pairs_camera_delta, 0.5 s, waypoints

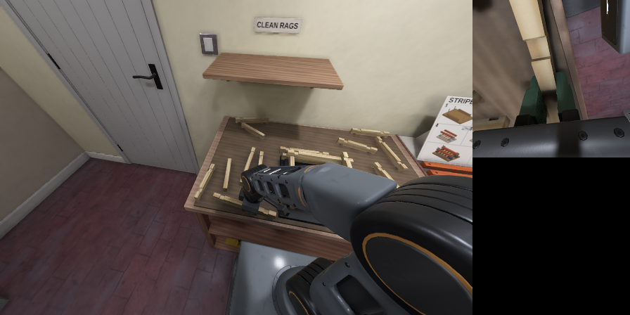R 58 188 592, 0 67 74, -33 70 -63, 16. Base. Camera 1398, 0 -67 -74

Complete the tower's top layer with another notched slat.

position x=+21 y=-74 z=-70 rotation rx=+0.4 ry=+17.4 rz=+19.3 grip=-16
